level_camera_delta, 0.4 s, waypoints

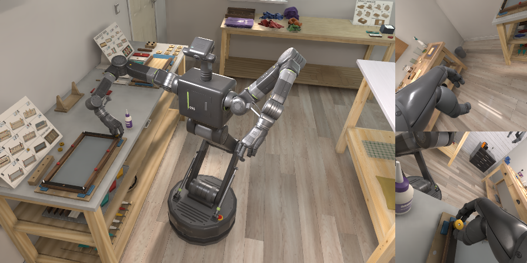R -452 1058 1316, -1 100 0, 92 0 -40, 23, tips 15 28 124, 24 65 125, 7 66 125, -9 40 66, -21 39 59. L 221 848 924, 0 100 0, 75 0 66, 46, tips 15 -16 124, 24 -77 125, 6 -77 125, -10 -40 66, -22 -39 60. Base. Camera 1119, 1 62 79, 100 -1 0

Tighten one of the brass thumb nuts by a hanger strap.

R500501500501561500480t502519494i498489497m499491497r500500497l500500497 L500500500500500500501t500500500i500501500m500500500r500500500l500500499 B500500500
